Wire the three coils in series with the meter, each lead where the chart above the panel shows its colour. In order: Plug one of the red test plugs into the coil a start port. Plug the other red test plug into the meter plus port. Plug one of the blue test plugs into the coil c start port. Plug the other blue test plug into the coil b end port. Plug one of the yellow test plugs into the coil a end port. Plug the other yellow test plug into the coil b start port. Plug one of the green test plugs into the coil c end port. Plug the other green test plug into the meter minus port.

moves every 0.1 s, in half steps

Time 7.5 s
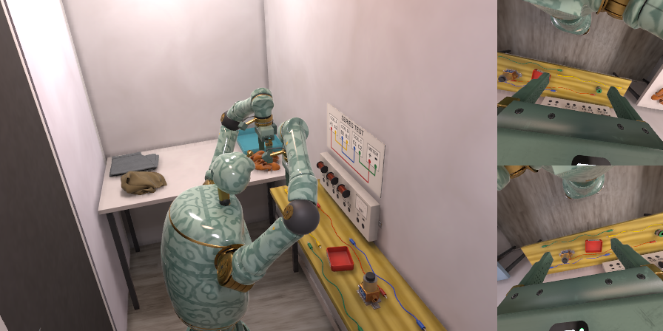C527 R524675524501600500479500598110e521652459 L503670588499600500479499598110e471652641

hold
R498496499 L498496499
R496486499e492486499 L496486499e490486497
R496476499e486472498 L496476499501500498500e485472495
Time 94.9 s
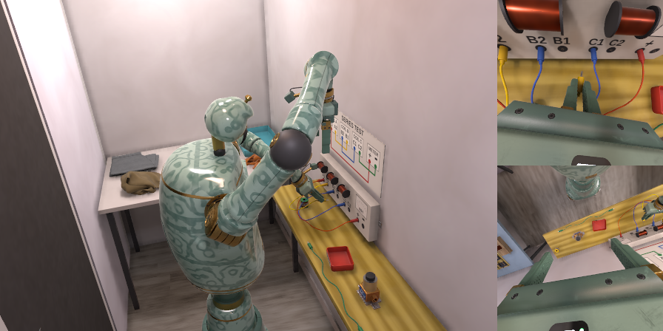C527 R542625510500600500493500600110e515599449 L564746621567575500500500400011e476679665

L534514547500466500500
L529516530502474500500
L522516514502482498500
L511510506
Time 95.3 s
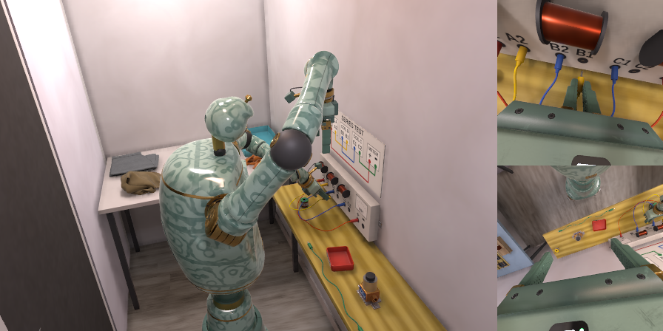C527 R542625510500600500493500600110e515599449 L571749628565574514521500402011e481684662

L504502503500498500500
hold
hold
L498500498500500500500
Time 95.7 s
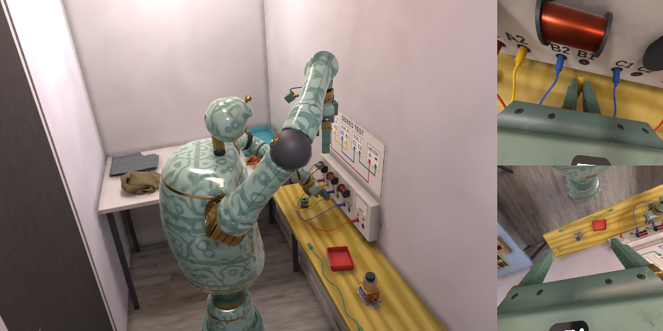C527 R542625510500600500493500600110e515599449 L572750628565574514522500402011e481685662

hold
hold
hold
L512498502500502502500
L524498504499502504500
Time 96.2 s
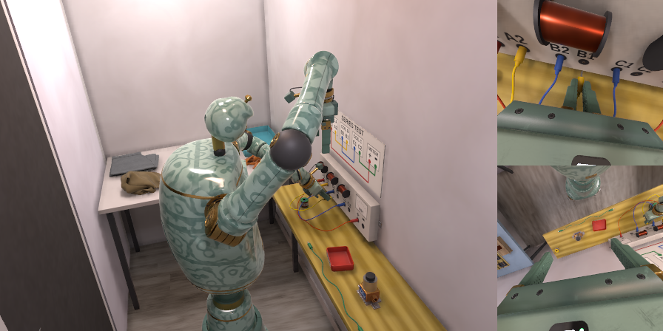C527 R542625510500600500493500600110e515599449 L572750628565575514521500402011e482685662

L525498507
L522498504
L520498504
L521496506
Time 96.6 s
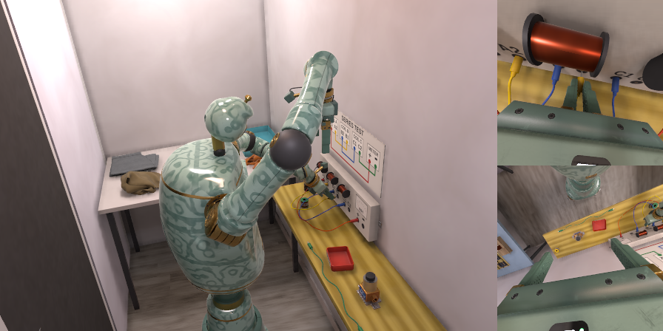C527 R542625510501600500493500600110e515599449 L577749630564576514521500402011e485686661

L523498506500502500500
L525496507
hold
L519496506
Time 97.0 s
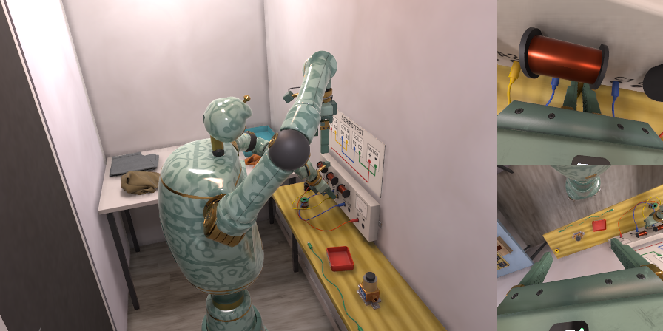C527 R541625510501600500493500600110e515599449 L579749630562577513520500402011e486686660

hold
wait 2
L525496507
L531496508
hold
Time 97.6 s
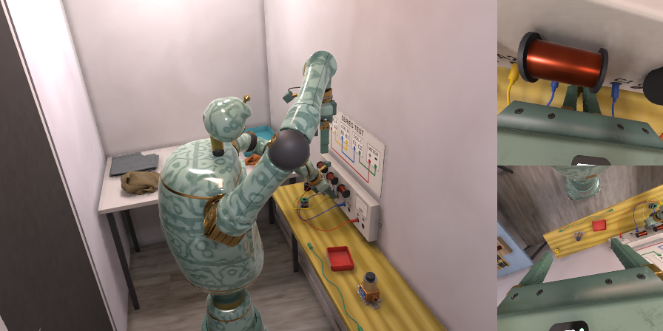C527 R541624510501600500493500600110e515599449 L580749630562578513520500402011e487686660

L523496506
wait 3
L513498504
L504498501
L498498500
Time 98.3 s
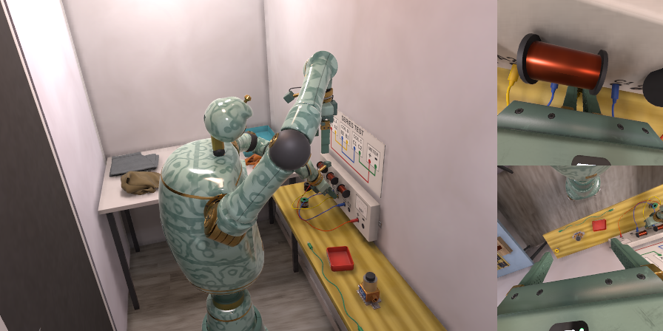C527 R542625510500600500493500600110e515599448 L580749630563577513520500402011e486686660

L496500497
L496500497
hold
hold
L496500497500500500510
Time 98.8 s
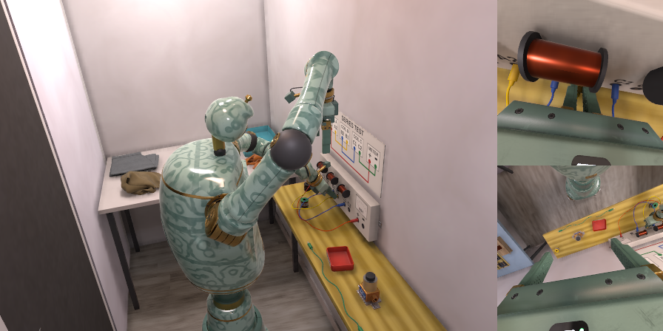C527 R542625510500600500493500600110e515599449 L580749630564576513520500402011e486686660

hold
hold
hold
L496498499500500500511
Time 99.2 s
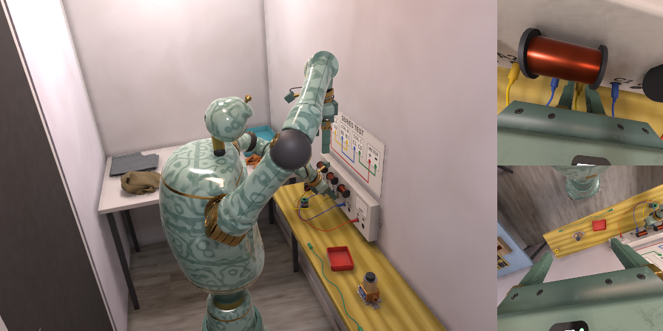C527 R542625510500600500493500600110e515599449 L579749630564576513520500402021e486686660

L488486498
L479472494500496500500
L469464490500488500500
L466466488500480500500
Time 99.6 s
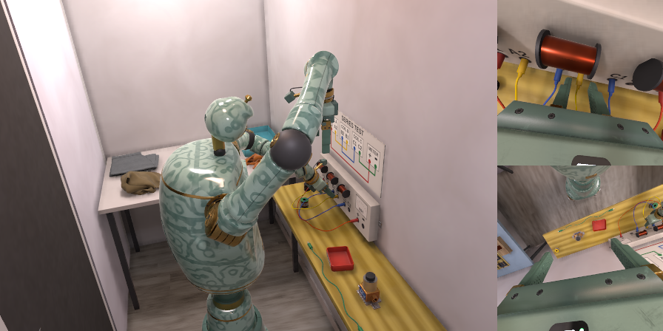C527 R542625510500600500493500600110e515599449 L575744629563576516524500403032e483684662

L463474479500472500500
L463482469500466500500
L465492457500464500500
L468500452502462500500
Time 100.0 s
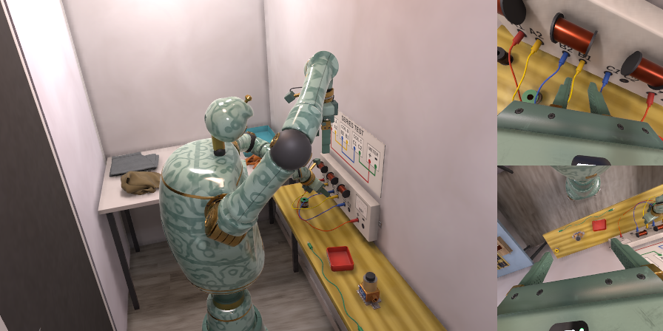C527 R542625510500600500493500600110e515599449 L567740622558576530546500411032e487688659

L471506446502462500500
L474510442500464500500
L472512440500464500500
L472514440502464500500e543564431
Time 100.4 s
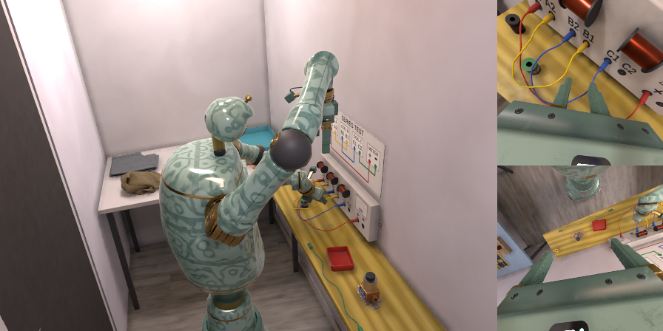C527 R542625510500600500493500600110e515599449 L560742611547576545569500427032e496701648

L475512445502468500500e537554431
L481510448500472498500e546522445
L481512446500474498500e588456463
L478512443500470500500e619408459
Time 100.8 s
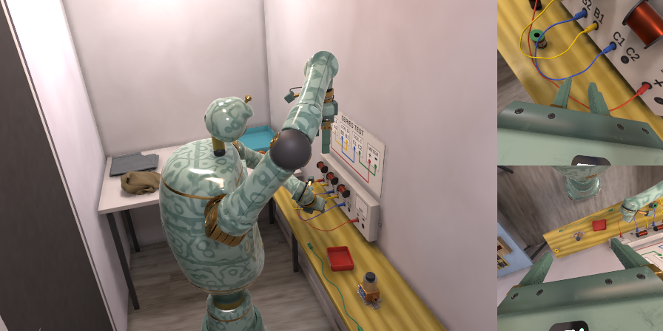C527 R542625510500600500493500600110e515599449 L556745598537575554583500444032e510704636

L473512444500464500500e617402440
L472512442500462500500e597418422
L470512440500462500500e577434412
L468512439500462502500e559446409
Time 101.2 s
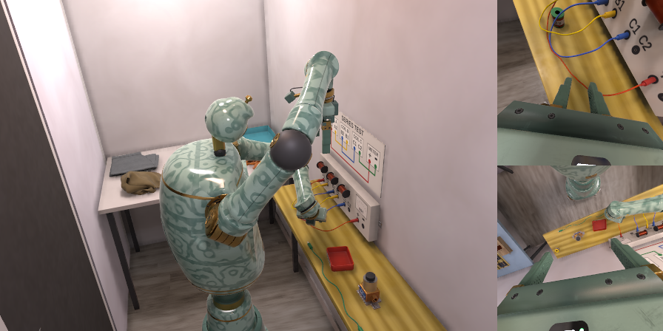C527 R542625510500600500493500600110e515599449 L550748586521574563595500468032e531686620

L470514440498462502500e543458410
L474518440498464500500e529478420
L475522445498466500500
L480526456500466500500
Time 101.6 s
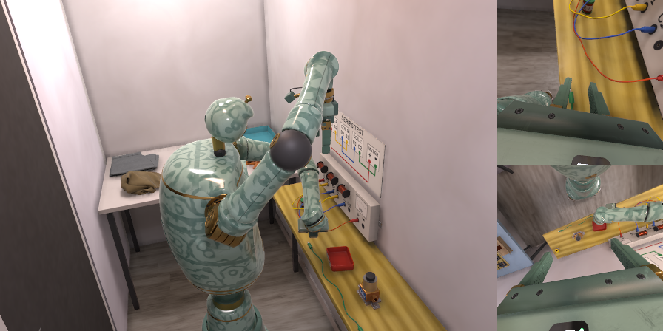C527 R542625510500600500493500600110e515599449 L544752573503574567600500495032e538680602

L483528469500470502500
L489526482498478502500
L495520493498486500500
L498510498
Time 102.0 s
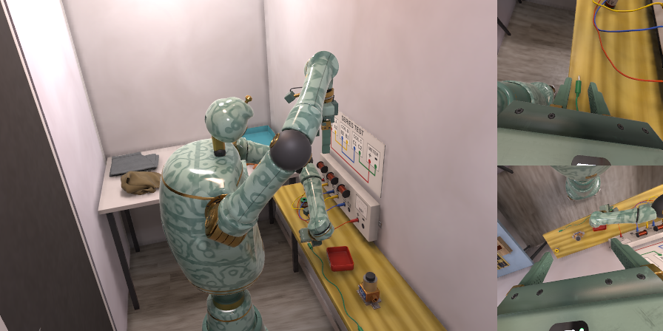C527 R542625510500600500493500600110e515599449 L542758568491574566599500513032e538684596

hold
hold
L498500500500500500500
hold
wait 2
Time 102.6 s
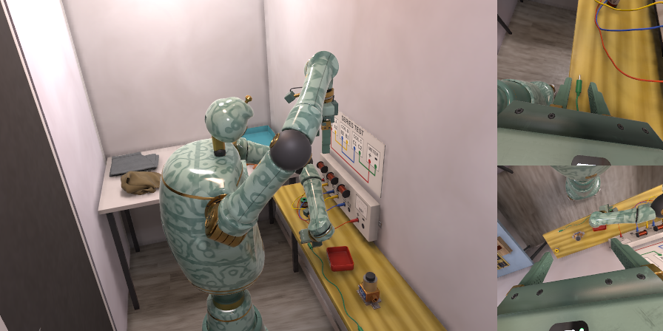C527 R542625510500600500493500600110e515599449 L542758568491574566599500514032e538684595

L501514504500504500495
L501528506500508500500
L501528506500508500500
L502522502
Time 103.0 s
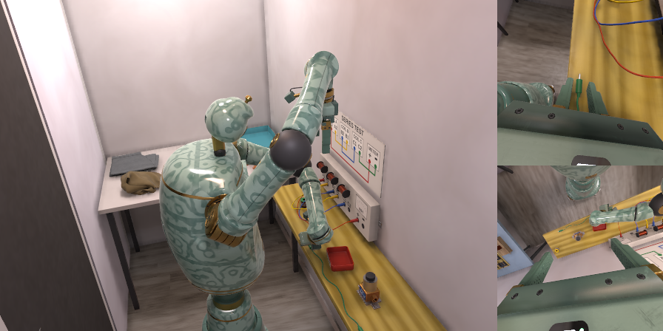C527 R542625510500600500493500600110e515599449 L542763569493574567600500510027e536688596

L500520500e489522502
L498516500
L500510502
hold
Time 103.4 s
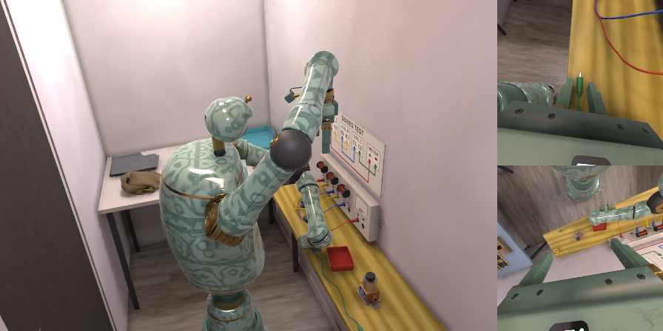C527 R542625510500600500493500600110e515599449 L542766569494574567600500509027e535692596

hold
L498498498500502498473
hold
L500500500500500500500
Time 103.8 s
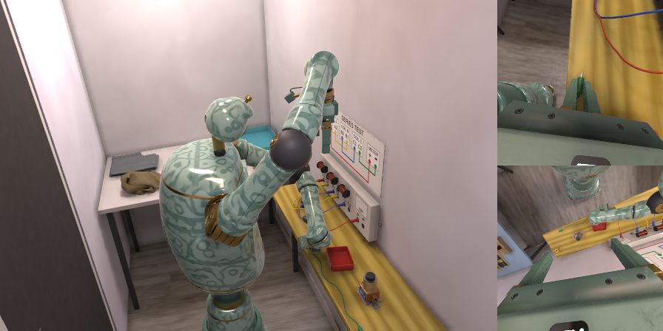C527 R542625510500600500493500600110e515599449 L542766569495574567600500508011e535692596

L500500500
L500496502
L499482506500504500500
L498468512500510500500
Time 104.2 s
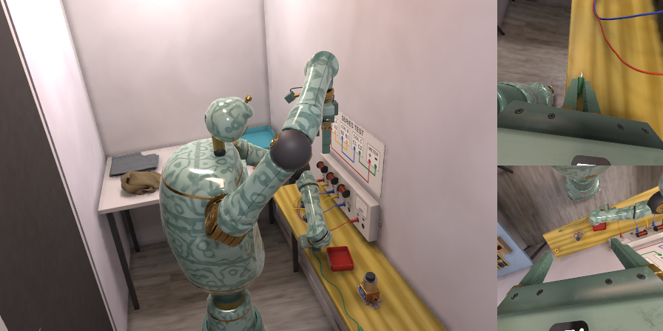C527 R542625510500600500493500600110e515599449 L542765570495574567600500507011e535691597

L500466522500520500500
L500468533500528500500
L501468539500532500500
L501470541502534500500e493488552
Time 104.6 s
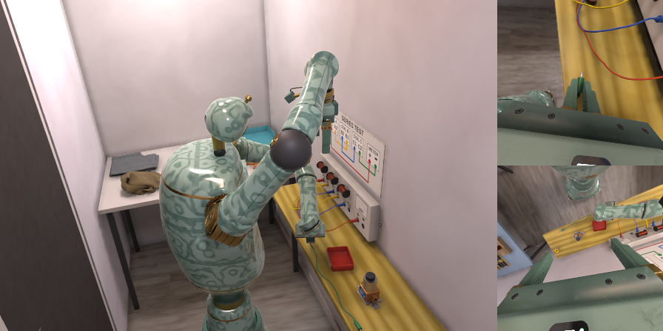C527 R542625510500600500493500600110e515599449 L542758576509575566599500488011e536685605

L505472540502536500500e488492553
L510476536502536500500e489490551
L516478533502534500500e487486548
L523482531500534500500e485486548
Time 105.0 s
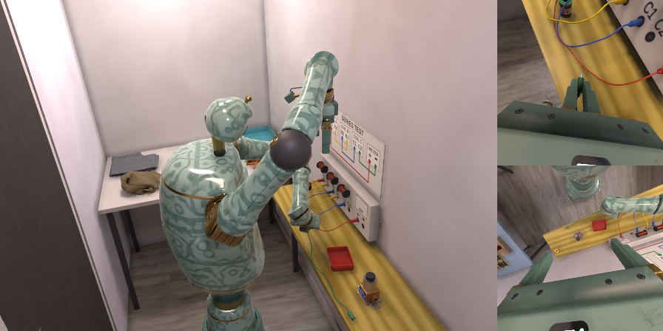C527 R542625510500600500493500600110e515599449 L544752584526574562592500461011e533683617

L528486527500536500500
L532490526500536500500
L538492525500534498500
L542496524500534498500
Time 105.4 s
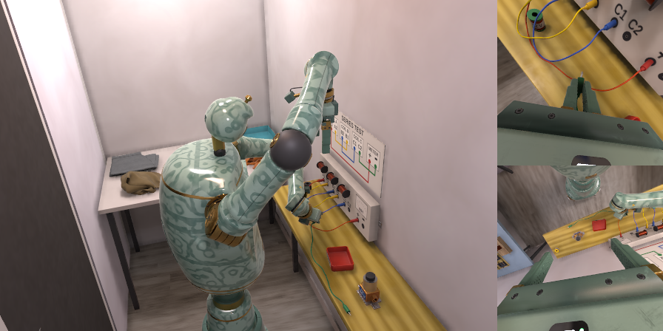C527 R542625510500600500493500600110e515599449 L552750590541575552579500438011e527684629

L545498522500536500500
L545498520502536500500e463502548
L547496521500536500500e464496544
L545498520500536500500e470482541
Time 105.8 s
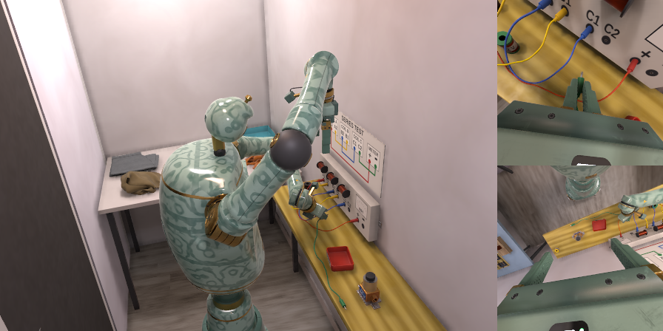C527 R542625510500600500493500600110e515599449 L562749595553575540559500420011e519684639

L545498518500536500500
L546498516500536500500
L544498516498536500500
L540498515498532500500
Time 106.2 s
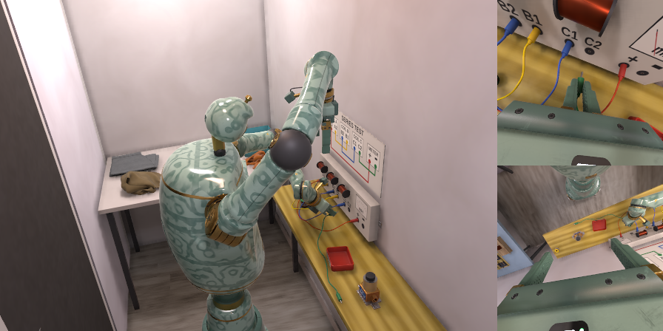C527 R542625510500600500493500600110e515599449 L572749598562574524535500406011e514678647

L531498510500526500500
L523498506500518500500
hold
L502500500500502500500
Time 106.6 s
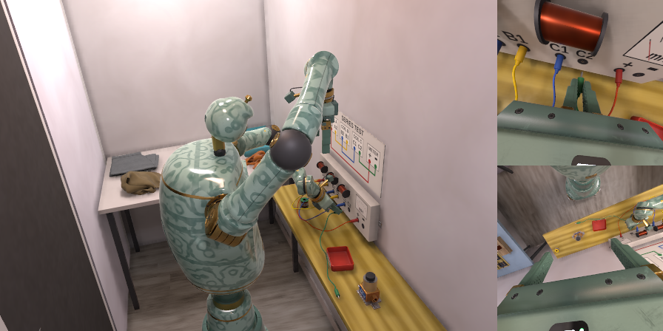C527 R542625510500600500493500600110e515599449 L577749600565574515522500402011e512676649

L500500500
hold
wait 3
L511498504
L523500510500500502500
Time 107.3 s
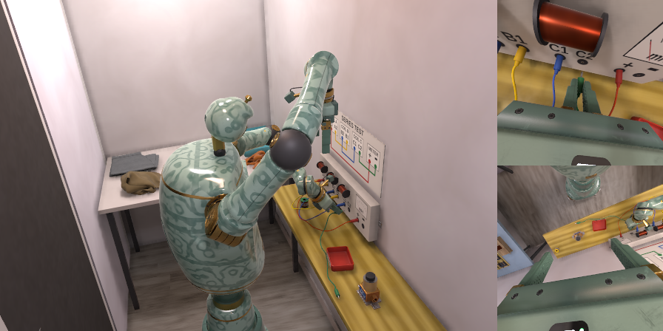C527 R542625510500600500493500600110e515599449 L578749600565574515522500402011e512676649

L527500509
L523498506
L519498506
L519498506
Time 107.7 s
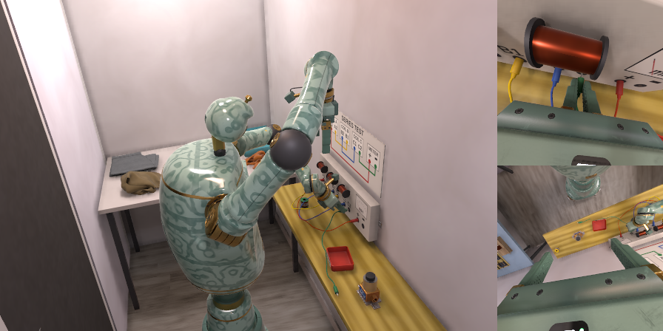C527 R542625510500600500493500600110e515599449 L583749602564575515522500402011e513675648

L523496508
L525496509
L521496508500500498500
L521496508
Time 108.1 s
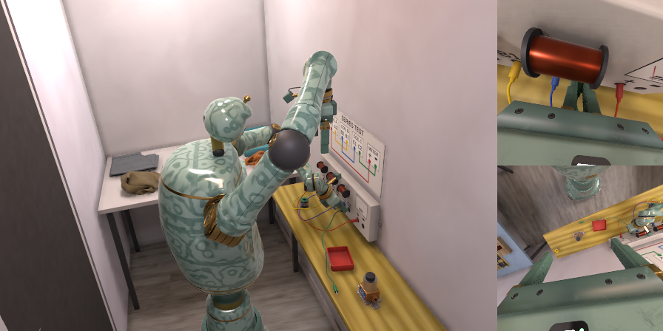C527 R541625510501600500493500600110e515599449 L585749602562577513521500402011e514674648

hold
hold
hold
L525496509
L531496510
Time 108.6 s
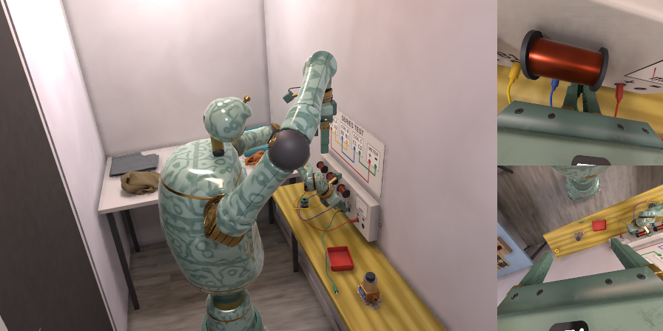C527 R541624510501600500493500600110e515599449 L585749602562578513521500402011e514674648

hold
hold
L527496509
hold
hold
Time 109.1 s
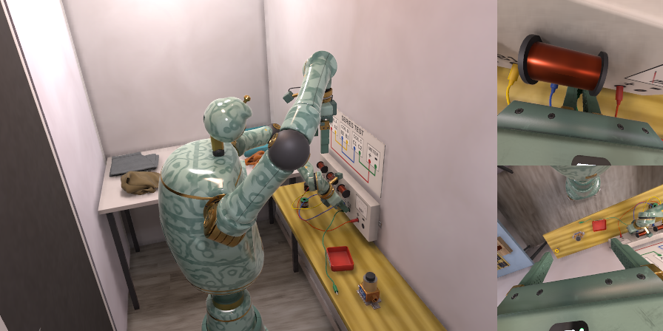C527 R541625510501600500493500600110e515599449 L586749603562577513521500402011e514674647

hold
L513496504
L504496503
L498498500
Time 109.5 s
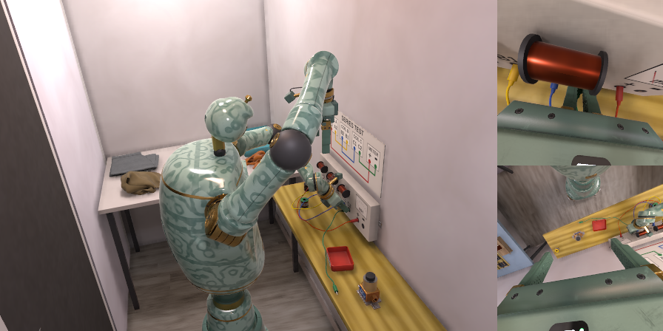C527 R542625510500600500493500600110e515599449 L586749603563576514522500402011e514674648

L494498497
L492498497
hold
hold
L496498497500500500510
